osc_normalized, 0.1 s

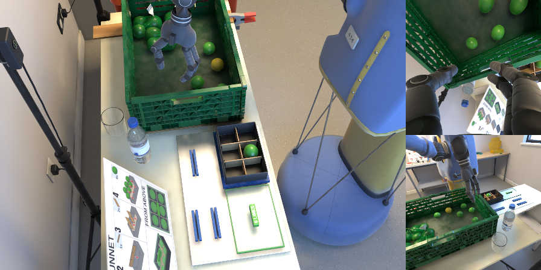R 680 -225 244, 24 9 -97, -70 71 -11, 68, tips 0 -46 177, 15 45 178, -15 44 178. Camera 881 711 1250, -17 -54 -83, -94 34 -3

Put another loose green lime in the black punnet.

[0.020, -0.026, -0.144, -0.015, 0.008, 0.087, 0.10, 0.000, 0.000, 0.000, 0.000, 0.000, 0.000, 0.000, 0.000, 0.000]
